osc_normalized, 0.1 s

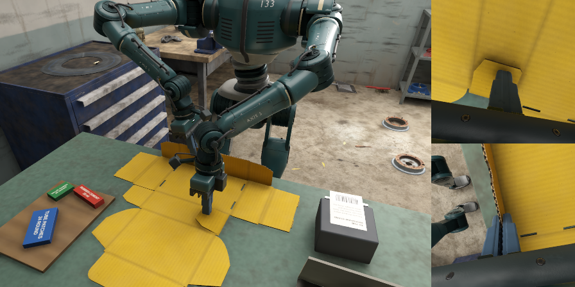R 394 -72 61, 2 21 -98, 100 -3 1, 3. L 578 48 25, 12 0 -99, -99 1 -12, 0. Base. Camera 1086 275 592, -78 -31 -55, -37 93 0

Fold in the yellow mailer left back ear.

[0.000, 0.000, 0.000, 0.000, 0.000, 0.000, 1.00, -0.028, 0.023, 0.118, 0.007, 0.046, 0.000, 0.73, 0.000, 0.000, 0.000]
